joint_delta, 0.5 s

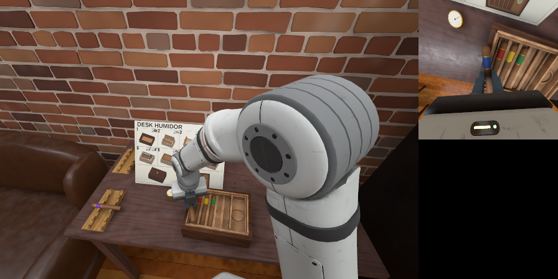R joints -52 19 122 1 39 23, 319 340 114, 0 1 -100, 48 -88 -1, 16. Torso joints 445. Base. Camera 5 175 707, 74 22 -64, 29 -96 0

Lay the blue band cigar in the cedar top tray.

R618450585491468585495
